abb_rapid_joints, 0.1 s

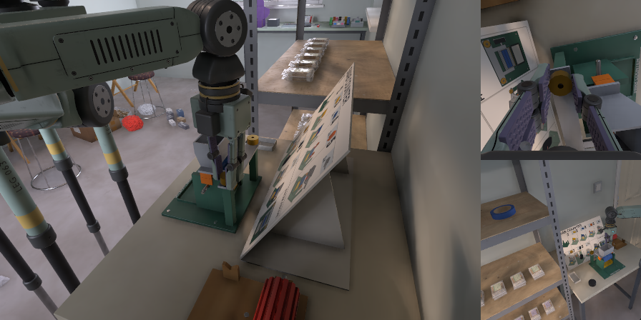R joints 74 109 -73 127 -65 92 -22, 577 -34 140, -1 -1 -100, -98 20 1, 25. Torso joints 619. Base. Camera 753 -410 435, -30 78 -54, 94 33 -5
MoveAbsJ [73.7,109.1,-73.4,126.9,-64.6,91.7,-22.0], vmax, fine, tool0;
g_MoveTo 25.0;
Set_torso [618.5];
Set_base [0.0,0.0,0.0];

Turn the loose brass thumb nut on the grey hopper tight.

MoveAbsJ [73.9,109.7,-73.5,126.6,-64.2,90.7,7.5], vmax, fine, tool0;
g_MoveTo 15.4;
Set_base [0.1,0.0,0.0];
